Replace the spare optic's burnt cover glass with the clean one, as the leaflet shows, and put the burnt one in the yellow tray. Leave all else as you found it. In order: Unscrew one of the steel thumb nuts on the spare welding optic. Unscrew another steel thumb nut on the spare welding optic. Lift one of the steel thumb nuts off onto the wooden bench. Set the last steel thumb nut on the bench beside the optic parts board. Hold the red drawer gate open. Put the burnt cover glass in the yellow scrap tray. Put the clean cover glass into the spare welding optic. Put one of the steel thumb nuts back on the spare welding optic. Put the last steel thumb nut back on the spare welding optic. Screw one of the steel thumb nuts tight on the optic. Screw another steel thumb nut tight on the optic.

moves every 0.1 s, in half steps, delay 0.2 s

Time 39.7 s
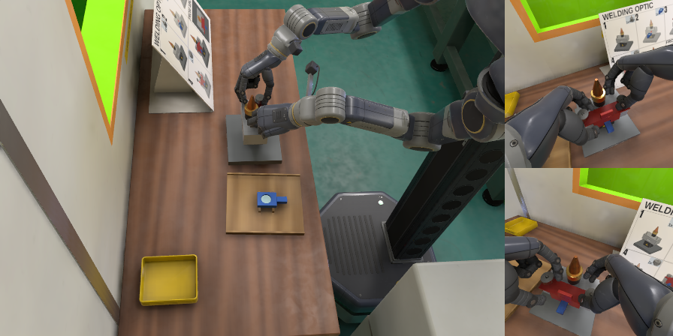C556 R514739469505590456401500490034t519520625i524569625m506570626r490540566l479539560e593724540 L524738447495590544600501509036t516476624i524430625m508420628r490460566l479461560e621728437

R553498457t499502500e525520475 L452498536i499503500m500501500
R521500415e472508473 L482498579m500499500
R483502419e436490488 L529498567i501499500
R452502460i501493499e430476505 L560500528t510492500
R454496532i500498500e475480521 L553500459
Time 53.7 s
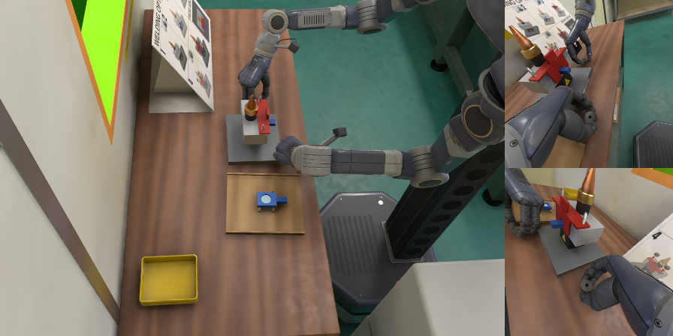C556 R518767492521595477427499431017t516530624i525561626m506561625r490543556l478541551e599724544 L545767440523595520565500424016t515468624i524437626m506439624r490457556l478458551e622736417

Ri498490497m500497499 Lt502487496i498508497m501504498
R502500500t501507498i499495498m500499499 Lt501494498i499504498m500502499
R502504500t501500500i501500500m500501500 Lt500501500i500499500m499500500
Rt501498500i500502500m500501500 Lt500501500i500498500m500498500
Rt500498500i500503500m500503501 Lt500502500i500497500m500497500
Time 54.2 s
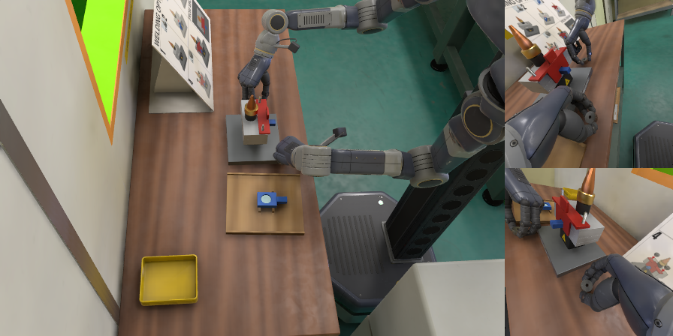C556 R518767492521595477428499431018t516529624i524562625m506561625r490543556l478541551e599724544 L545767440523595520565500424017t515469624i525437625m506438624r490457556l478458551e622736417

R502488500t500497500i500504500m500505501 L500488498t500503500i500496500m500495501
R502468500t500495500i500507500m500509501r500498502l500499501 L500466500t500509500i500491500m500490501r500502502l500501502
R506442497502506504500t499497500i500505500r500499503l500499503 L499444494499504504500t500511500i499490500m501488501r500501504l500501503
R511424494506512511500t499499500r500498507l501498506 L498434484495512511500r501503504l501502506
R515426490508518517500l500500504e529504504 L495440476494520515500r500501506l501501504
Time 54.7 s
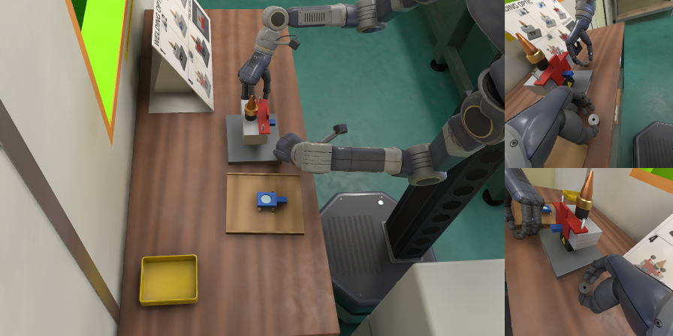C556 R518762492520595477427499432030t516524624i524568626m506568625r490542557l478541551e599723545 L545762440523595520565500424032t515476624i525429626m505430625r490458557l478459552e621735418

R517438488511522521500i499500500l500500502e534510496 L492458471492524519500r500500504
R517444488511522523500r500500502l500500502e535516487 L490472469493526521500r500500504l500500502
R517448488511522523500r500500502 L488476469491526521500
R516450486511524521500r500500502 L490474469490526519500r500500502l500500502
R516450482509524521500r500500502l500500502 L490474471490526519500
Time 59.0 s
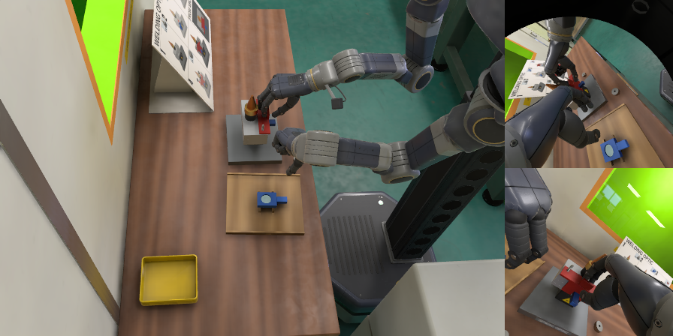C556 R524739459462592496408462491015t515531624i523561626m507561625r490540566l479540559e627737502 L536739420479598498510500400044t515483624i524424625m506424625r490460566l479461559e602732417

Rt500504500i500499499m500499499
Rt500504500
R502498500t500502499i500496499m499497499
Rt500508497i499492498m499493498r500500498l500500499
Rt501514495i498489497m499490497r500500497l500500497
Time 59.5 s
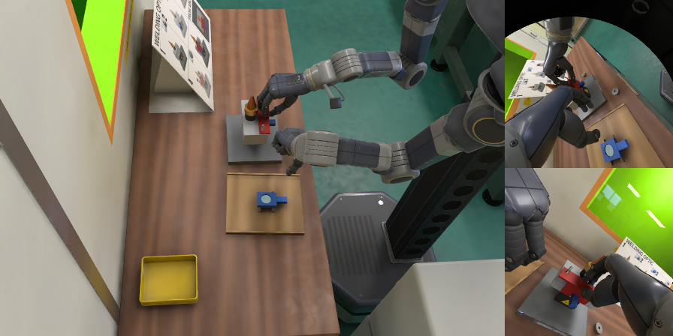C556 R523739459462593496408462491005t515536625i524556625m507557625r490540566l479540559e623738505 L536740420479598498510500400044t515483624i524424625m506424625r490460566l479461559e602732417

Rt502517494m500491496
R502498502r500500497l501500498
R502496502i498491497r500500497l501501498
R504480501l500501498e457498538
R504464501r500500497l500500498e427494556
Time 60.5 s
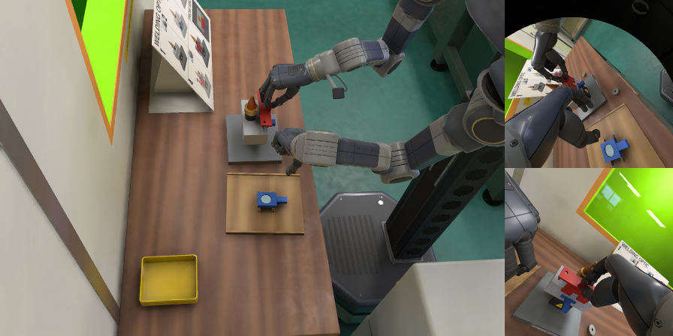C556 R524730460463593496408463491001t515537624i524553626m507554625r490540558l479541553e608737516 L536740420479598498510500400044t515483624i524424625m506424625r490460566l479461559e602732417

R497494601e585502410 L502500504
R491504604e550498431 L499498520
R487510603r500501499e521498457 L496496543
R480528593501500504500e512496466 L495494567
R474544580501502506500 L493494586
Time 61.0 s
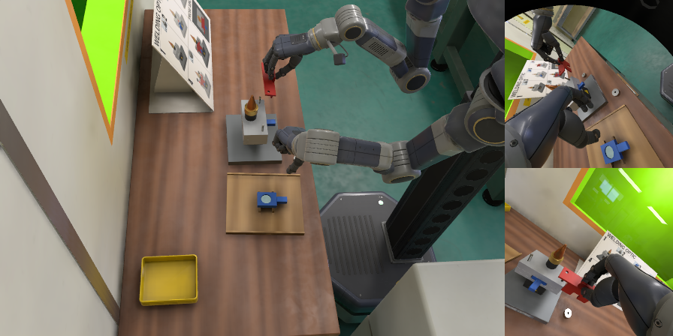C556 R525727484466594496407466491001t515537624i523553625m507554625r490542557l478542551e626737500 L536739422479598498510500400044t515483624i524424625m506424625r490460566l479461559e603732417

R479546553501502506500 L492494594
R484536530 L490498592
R492520513500500502500 L485504589
L482508581
L484508563
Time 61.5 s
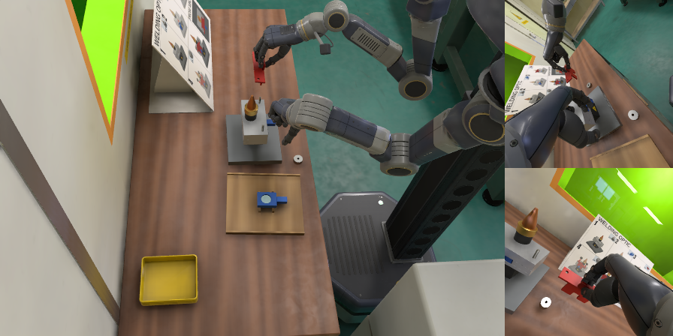C556 R519737503463593496408463492001t515537624i523553625m507554625r490542556l478542550e628736493 L533739444480598498510500401044t515483624i524424625m506424625r490460566l479461559e604731422

L490506544e495492521
L497502521e498494514
L501500506
hold
L504500498500502500500
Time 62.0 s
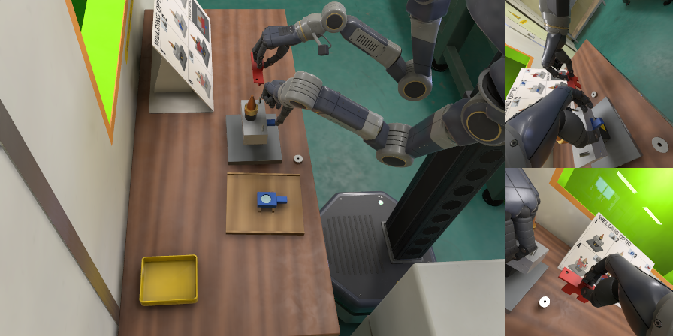C556 R518738503462593496408462492001t515537624i523553625m507554625r490542556l478542550e628736493 L529741460480598498510500400044t515483624i524424625m506424625r490460566l479461559e603728427

hold
L502498498
hold
hold
L496512497t500495500i500505500m500505500
L489526495
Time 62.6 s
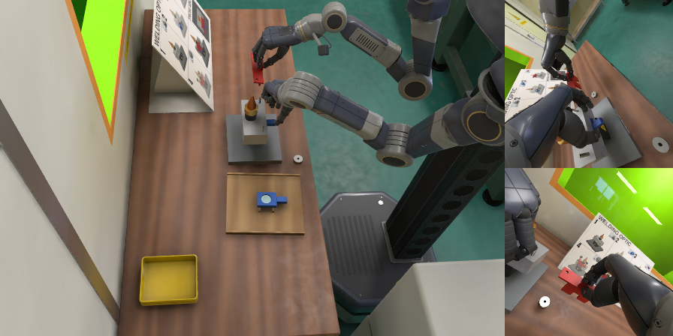C556 R518738503462593496408462492001t515537624i523553625m507554625r490542556l478542550e628736493 L529741459479598498509500400044t515483624i524424625m506424625r490460566l479461559e603728427

L489532495502498500500i500505500m500505500
L494530497t500496500i500505500m500505500
L498524498i500505500m500505500
L498516498t500496500i500505500m500505500
L498508498t500496500i500505500m500505500
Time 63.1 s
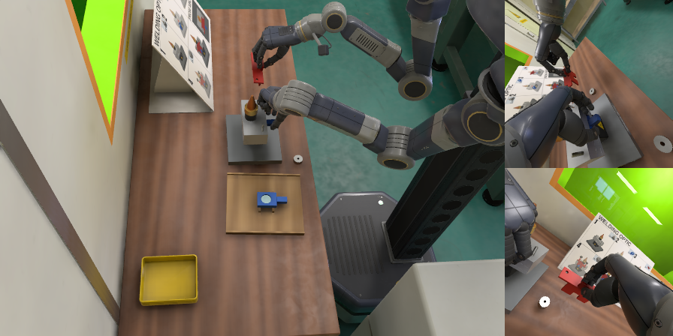C556 R518738503462593496408462492001t515537624i523553625m507554625r490542556l478542550e628736493 L526747459480598499510501400033t515477624i524430625m506430625r490460566l479461559e604729426

Lt500496500i500505500m500505500
Lt500496500i500505500m500505500
Lt500496500i500505500m500505500
Lt500496500i500505500m500505500
Rt502517493i499492497r500501500 Lt500496500i500501500m500501500
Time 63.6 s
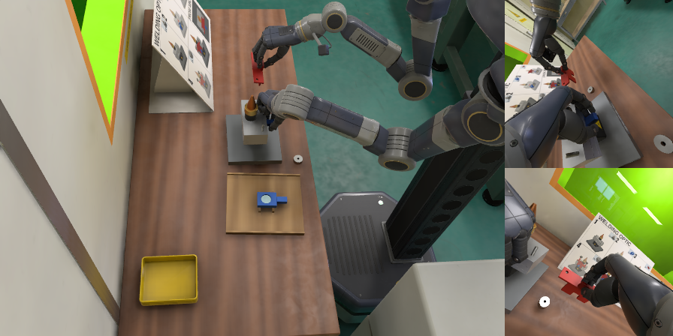C556 R518738503462593496408462492001t515537624i523553625m507554625r490542556l478542550e628736493 L526749459480598498510501401019t515472624i524438626m506438625r490460566l479461559e604730425

Lt500495500
Lt500496499i499504499m500504499
Lt501490497i499509498m499508497r500500498l500500498
Lt502484494i498512496m499511495r500500497
Lt502483494r500500497l501500497
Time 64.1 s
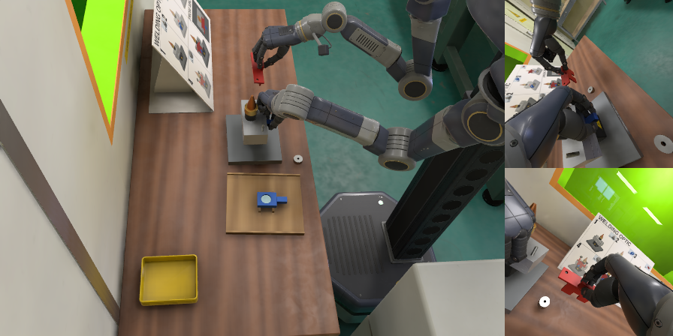C556 R518738503462593496408462492001t515537624i525553625m507554625r490543556l478542550e628736493 L526749459480598499510501401013t515468625i524440626m507440626r490460566l479461559e604730425

L504500498t502481494i498512496m499511496r500500497
L514498498i498511496r500500497l501499497
L528498500r500500497
L547500502m500511495r500500497l500500498
L559500502r500499497l500500498
L563500502
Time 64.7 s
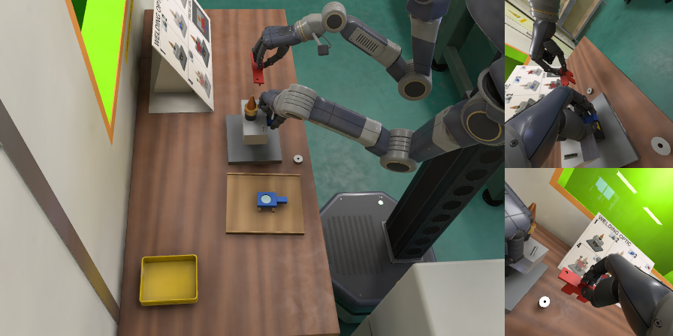C556 R518738503462593496408462492001t515537624i525553625m507554625r490543556l478542550e628736493 L528749459479598499510501401011t514467624i524442626m506441626r490460561l479460555e606731424

L560498494500498500500t502484495i498509497m499509496r500499498l500499498
Rt503517494 L541498460500488502500t502486496i499507498m499507497
L520498423502478502500t502484495i499508497m499508496r499499498l500499499
L507498402502472502500t502486495i499508497m500507496l500499499
L501500397502470502500t502484495i498509497m500508496r499499499
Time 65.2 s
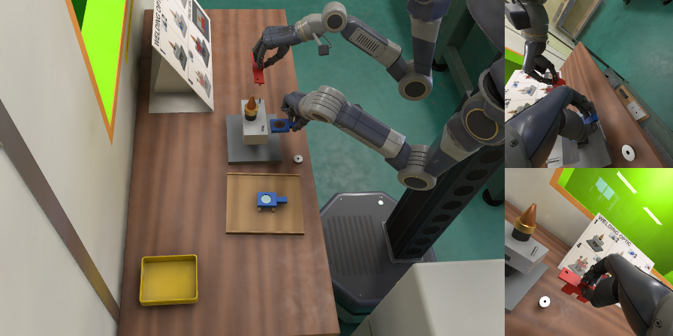C556 R518738503462593496408462492001t516537624i525553625m507554625r490543556l478542550e628736493 L543749456478598498514501401011t515468625i524442626m506442626r491459557l479460552e618736415

L496500396502470502500t502483494r500498499
L491498396502470504500t502486496i498507498m499507497
L483498399502470504500
L477498400502470502500
L467498403500470502500i499508497
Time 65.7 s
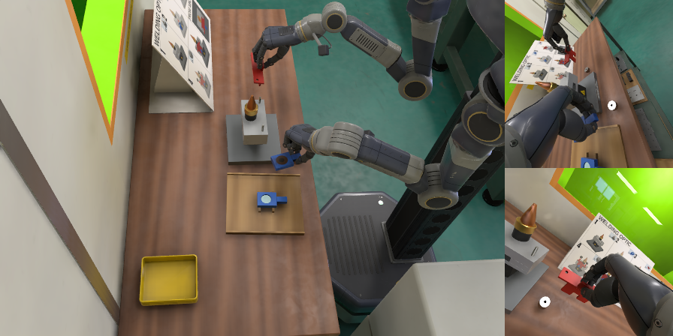C556 R518738503462593496408462492001t516537624i525553625m507554625r490543556l478542550e628736493 L542749428477597494541504409011t515468624i524442626m506442626r490457556l478458551e627738404

L461500404501470504500e466496531
L458500407502470504500t502484495i499509497m500508497e454494534
L456498411502470504500t502485495i499508497m500507497e441490530
L454498407501470504500t502483494i498509497m500508496
L454498409501470504500t502481494m499509496
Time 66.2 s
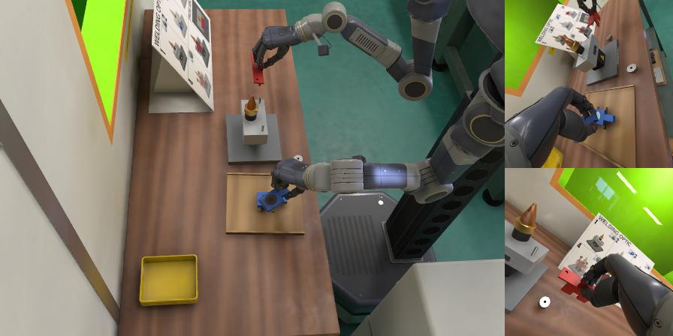C556 R518738503462593496408462492001t516537624i525553625m507554625r490543556l478542550e628736493 L532749401477597491565508424011t515468624i524442626m506442626r490457555l478458551e620737409

L454498409500470502500t502480493i498510496
L452498409500470502500
L446498414501468504500
L437498421501466504500e431470497
L423498435501466504500e429464499
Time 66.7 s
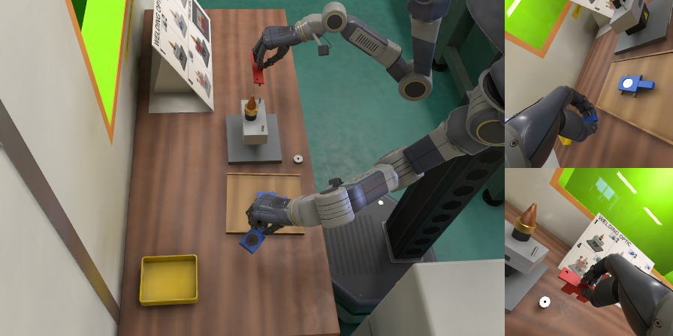C556 R518738503462593496408462492001t516537624i525553625m507554625r490543556l478542550e628736493 L519749376479597486583511446011t515468624i524443626m506442626r490457555l478458551e601732413

L413498451501466506500e435462498
L405500468501468506500e441460500
L399500481501468504500
L396498491501468504500
L397500495501468504500
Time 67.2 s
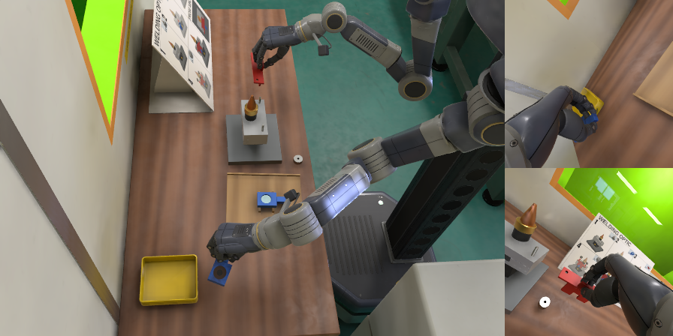C556 R518738503462593496408462492001t516537624i525553625m507554625r490543556l478542550e628736493 L497750359481597482596514475011t515468624i524443626m506442626r490457555l478458551e582722411

L400506495501470504500
L411512496501474506500
L441524500499484506500
Rt504517493i497492497m498493497 L474532503499492504500
L495522505
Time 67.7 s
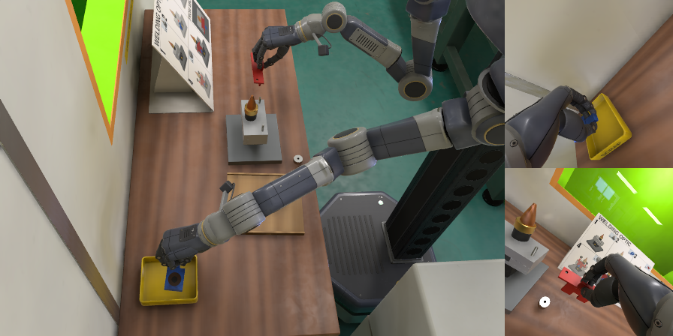C556 R518738503462593496408462492001t516537624i525553625m507554625r490543556l478542550e628736493 L470752355485597479599516503011t515468624i524443626m506442626r490457555l478458551e568709407

hold
hold
hold
hold
hold
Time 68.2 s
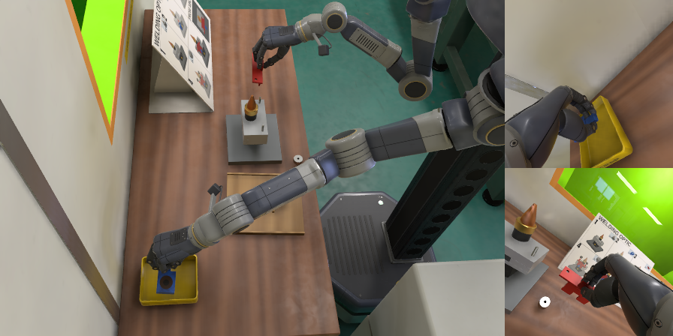C556 R519738503462593496408462492001t516538624i524554626m506553625r490543556l478542550e628736493 L466757355484596478598518506011t515468624i524443626m506442626r490457555l478458551e567708405

L504516499502496500500
L506532497502494500500
Rt502517494i498490496m500494497 L504540498504496499500t503481493m500510495
L502536500504498501500
L504520499502500502500
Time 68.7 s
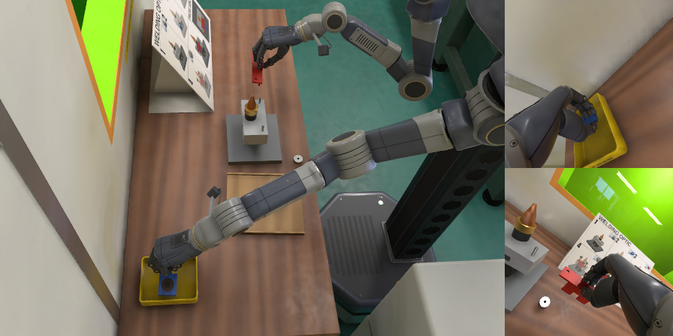C556 R518738503462593496408462492001t516538624i524554626m506553625r490543556l478542550e628736493 L467762355485597479598518509011t515468624i524443626m506442626r490457555l478458551e567709404

Lt502486496i498507498m499507497
hold
L502498502
Lt501489497i499506498m500505498
Lt501496499i500502499m500502499
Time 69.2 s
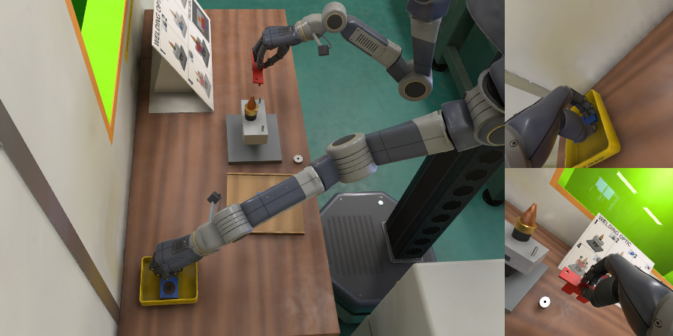C556 R518738503462593496408462492001t516537624i525553626m506553625r490543556l478542550e628736493 L467766355484597481598518510011t515468624i524442626m506442626r490457555l478458551e567709403

Lt500501500i500499500m500499500
Lt500502500i500498500m500498500
L502494500t500503500i500497500m500497500
L504474499t500504500i500496500m500496500e493490509
L506450501500502500500t500511500i500487500m500487499r500502504l500500503e492490517
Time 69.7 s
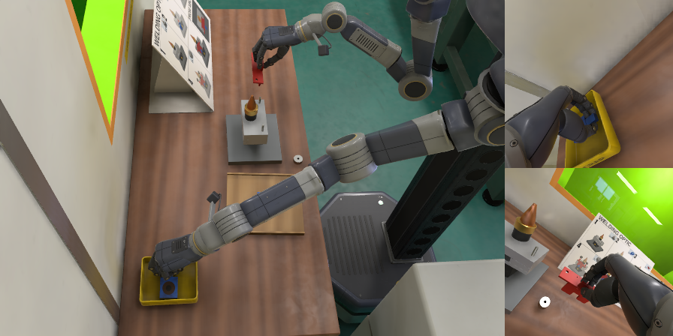C556 R518738503462593496408462492001t516537624i525553626m506553625r490543556l478542550e628736493 L467766355484597481598518510015t515470624i524440626m507440626r490457555l478458551e567709403

L521434503500508500500t500512500i500485499m500485499l500501503
L541432503498518498500t500508500r500502507l501502506
L559454506498528496500m500495500r500500504l500501504
L571482507498534496500r500500502l500500503
L577494506498536496500r500500502l500500502
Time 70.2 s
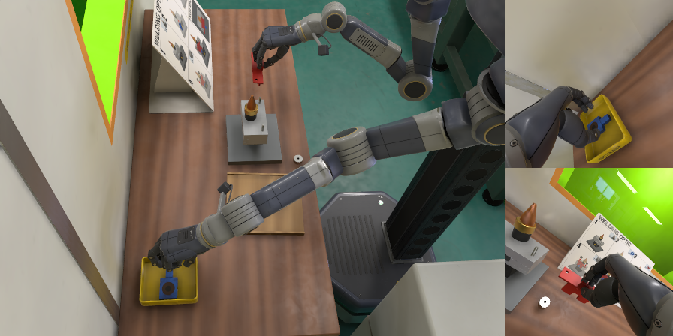C556 R518738503462593496408462492001t516537624i525553626m506553625r490543556l478542550e628736493 L472751356483597481598517500043t515482624i524424625m507424625r490459562l479460556e568710408

L577496506498536496500e528528498
L578498508498536498500r500500502e524524497
L578498508498538496500r500500502l501500501
L574498511498538496500
L571498515498536496500r500501501l500501501
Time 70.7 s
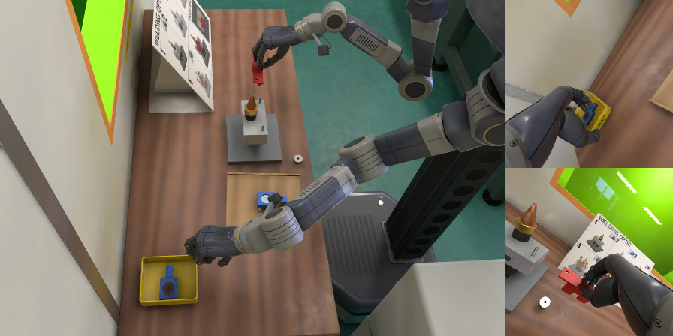C556 R518738503462593496408462492001t516537624i525553626m506553625r490543556l478542550e628736493 L493750358479597484593515467045t515483624i524423625m507423625r490459564l478460558e577718409

L568500523498536496500
L562500530498536496500
L557502537498536496500
L554502543497536494500
L549504550497538494500e519510506
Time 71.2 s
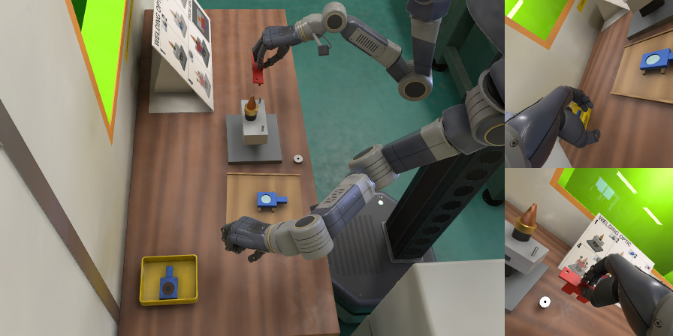C556 R518738503462593496408462492001t516537624i525553626m506553625r490543556l478542550e628736493 L510749364477597488577511437045t515483624i524423625m507423625r490460566l478461560e584724407

L546504557498538496500e519510510
L542504561498536496500
L541504563498536496500
L539504564498536496500
Rt501517493i497490496 L539504564498536496500
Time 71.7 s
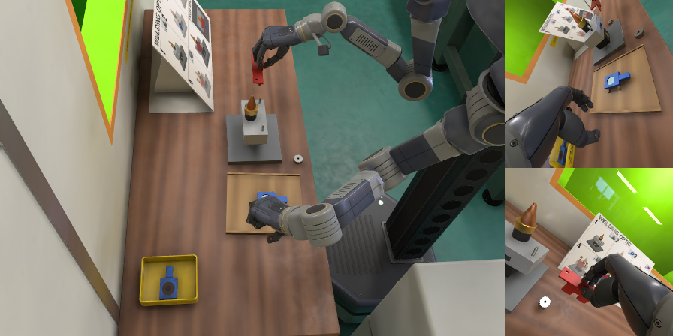C556 R518738503462593496408462492001t516537624i525553626m506553625r490543556l478542550e628736493 L522750379477597493551506414045t515483624i524423625m507423625r490460566l478461560e591729409

L539504566498536496500
L537504564498536496500
L536504562498534496500
L536504558498532496500
L526512543500524498500
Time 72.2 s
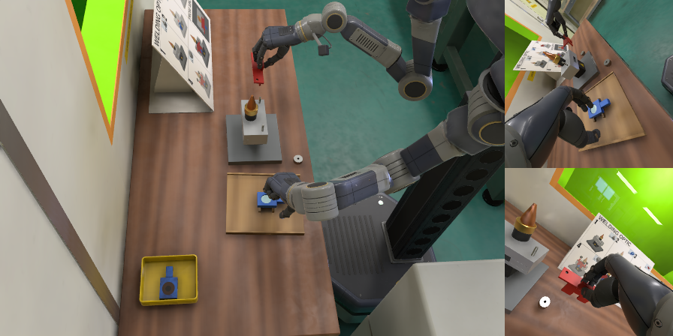C556 R518738503462593496408462492001t515537624i524553626m506554625r490543556l478542550e628736493 L532751397478598497519502402045t515483624i524423625m507423625r490460566l478461560e600732410

L516522526500516498500
L507516511
hold
hold
L498512502t500496500i500503500m500504500
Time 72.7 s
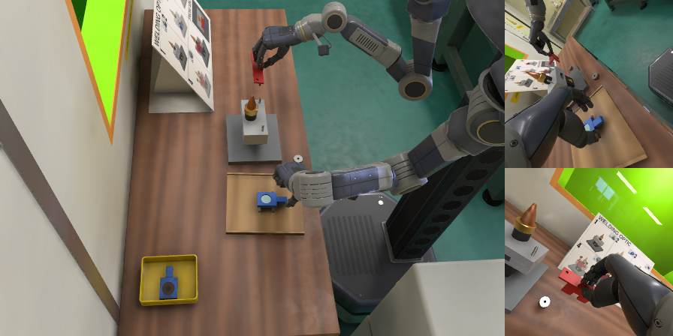C556 R518738503462593496408462492001t515537624i524553626m506554625r490543556l478542550e628736493 L537755406480598499503500400045t515483624i524423625m507423625r490460566l478461560e605734411

L492526503500498502500t500495500i500504500m500505500e505500505
L492532503t500495500i500504500m500505500
L496530501t500496500i500504500m500505500
L498526500t500496500i500504500m500505500
L498518500t500496500i500504500m500505500
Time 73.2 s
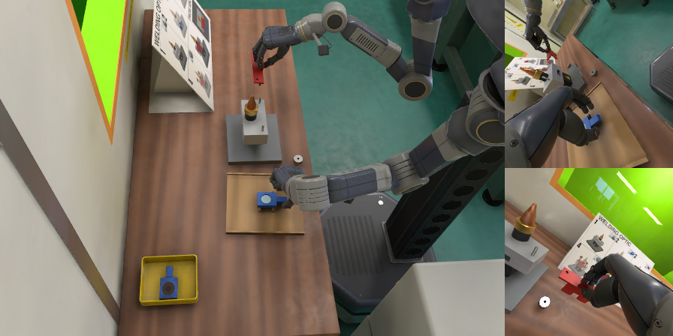C556 R518738503462593496408462492001t515537624i524553626m506554625r490543556l478542550e628736493 L536760406479598499503500400035t515478624i524428625m507428625r490460566l478461560e606734411

Lt500496500i500504500m500505500
L500500500t500496500i500504500m500505500
Lt500496500i500504500m500505500
Lt500495500i500504500m500505500
Lt500496500i500504500m500505500
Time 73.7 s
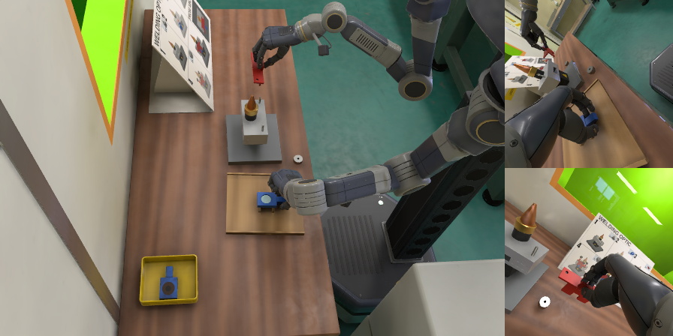C556 R518738503462593496408462492001t515537624i524553626m506554625r490543556l478542550e628736493 L535764406479598499503500400022t515472624i524434625m507437625r490460566l478461560e607735411

Lt500495500i500504500m500505500
Lt500500499i500504501m499500500
Lt500500499i500504500
Li499505500
Lt501491498i499502499m500506498l501500499
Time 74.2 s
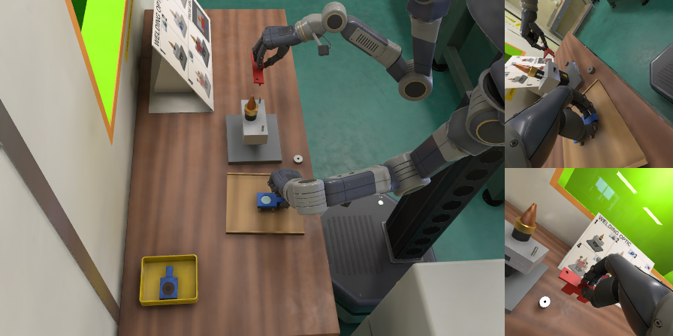C556 R518738503462593496408462492001t515537624i524553626m506554625r490543556l478542550e628736493 L535764406479598499503500400015t515469624i524440626m506440626r490460566l478461560e607734411

Lt501483496i499504498m500509497r500500497l501499497
L502496500t502479494i498507497m500510496
L502478500i498508497r500500497l501500497
L504456501i498509497m499510495r500500497l501500498
L512438517l500500498
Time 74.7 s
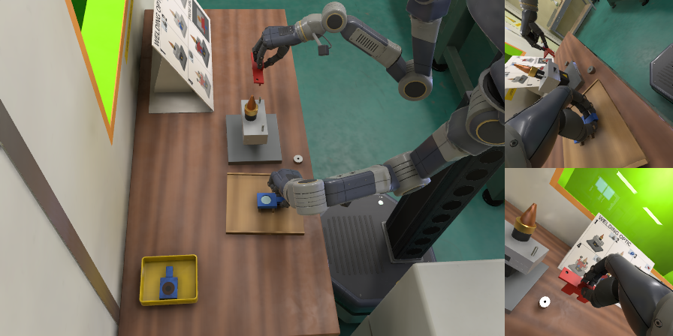C556 R518738503462593496408462492001t515537624i524553626m506554625r490543556l478542550e628736493 L535763406479598500503500400011t516467624i523440625m507441626r490460563l479460557e607734411

L523434537502498502500r500500497l500500498
L538452562502496502500
L550478576502494502500t501482494r500499497l500499498
L551490584502494504500
L548494587503496506500
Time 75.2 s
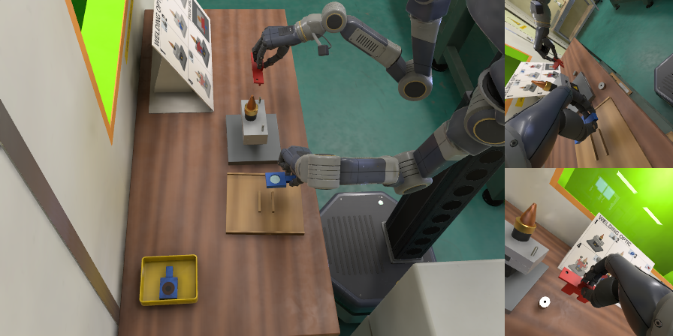C556 R518738503462593496408462492001t515537624i524553626m506554625r490543556l478542550e628736493 L541749416478598500506501400011t515467624i523440625m506441625r490460559l479461554e609735412

L534500590501500508500i499509497r500499498l500499498
L520504594501504510500
L506506594502508512500
L492510594502510516500r499498499l500499500
L481510585502510516500
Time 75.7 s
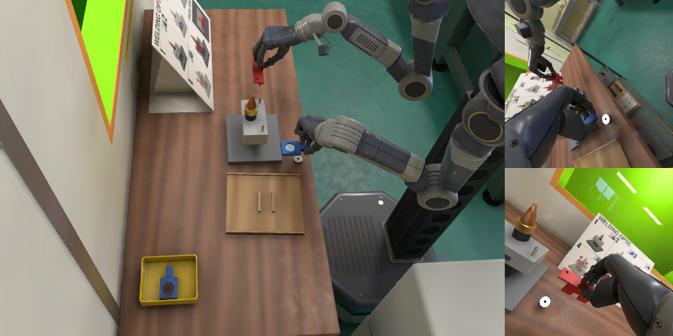C556 R518738503462593496408462492001t515537624i524553626m506554625r490543556l478542550e628736493 L549749441471596500506502400011t515467624i523441625m506441625r490459556l478459551e626738404

L473508570500510514500
Ri497489495 L467504543e478496535
L470500516501504504500e480496533
L482498502
hold
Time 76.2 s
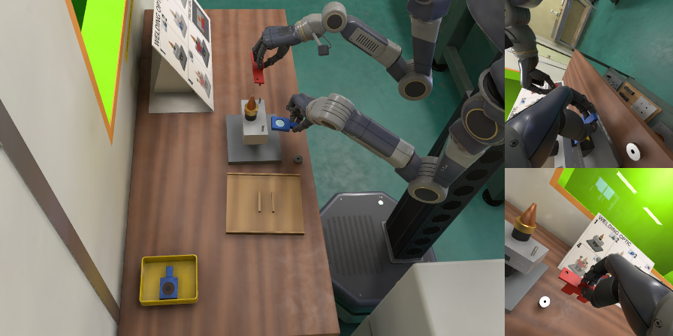C556 R518738503462593496408462492001t515537624i524552625m506554625r490543556l478542550e628736493 L542751459462592503498502400011t515467624i523441625m506441625r490457556l478458551e623737409

Ri497491496
hold
hold
L498498498498506502500
Rt504518493m500494497 L494498497498510502500
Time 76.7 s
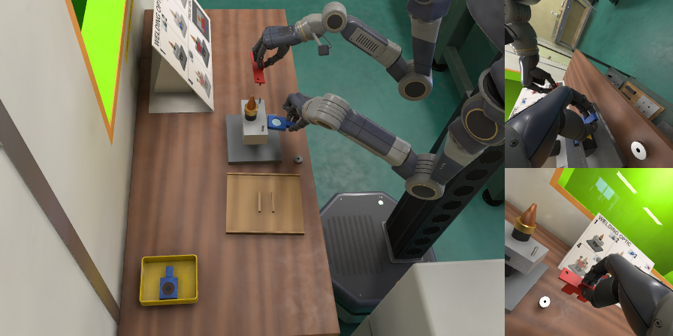C556 R518738503462593496408462492001t514537624i522553625m506554625r490543556l478542550e628736493 L541751459461592503497503400011t515467624i523441625m506441625r490457556l478458551e621737411

L496498497498508502500t500482494i499508497m500510495
Ri499491497 L498500496
L502504498
L502508500
L502506500
